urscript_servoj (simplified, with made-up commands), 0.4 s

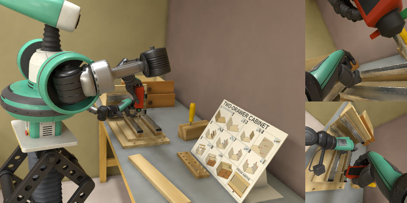R joints 107 10 -104 102 58 -57 40, 454 131 217, 33 -20 -92, 51 86 0, 35, tips 5 17 124, 20 65 124, 5 68 124, -12 72 121, -29 66 110. L joints 22 56 -59 110 -55 -63 119, 533 244 110, 82 5 -57, -55 -24 -80, 10, tips 17 -29 106, 18 -65 108, 7 -44 74, -10 -40 66, -21 -39 60. Torso joints 317. Base. Camera -234 -1080 646, 52 80 -30, 85 -53 5
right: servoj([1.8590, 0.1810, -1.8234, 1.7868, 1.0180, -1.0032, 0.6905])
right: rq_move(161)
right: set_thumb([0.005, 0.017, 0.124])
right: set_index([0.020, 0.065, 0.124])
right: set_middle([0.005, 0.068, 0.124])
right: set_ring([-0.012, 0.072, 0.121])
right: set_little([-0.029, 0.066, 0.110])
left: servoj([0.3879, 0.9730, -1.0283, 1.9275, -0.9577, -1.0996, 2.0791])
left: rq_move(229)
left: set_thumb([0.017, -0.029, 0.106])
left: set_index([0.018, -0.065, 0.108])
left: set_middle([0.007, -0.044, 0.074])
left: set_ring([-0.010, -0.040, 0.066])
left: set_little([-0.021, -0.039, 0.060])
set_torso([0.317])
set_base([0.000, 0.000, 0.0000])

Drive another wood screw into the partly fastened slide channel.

right: servoj([1.8553, 0.1780, -1.8262, 1.7843, 1.0135, -1.0042, 0.6913])
right: rq_move(201)
right: set_thumb([0.011, 0.063, 0.106])
right: set_index([0.020, 0.042, 0.115])
right: set_middle([0.005, 0.056, 0.120])
right: set_ring([-0.011, 0.067, 0.120])
right: set_little([-0.027, 0.065, 0.110])
left: rq_move(228)
left: set_thumb([0.017, -0.028, 0.107])
left: set_little([-0.022, -0.039, 0.059])
set_base([0.000, 0.000, 0.0001])
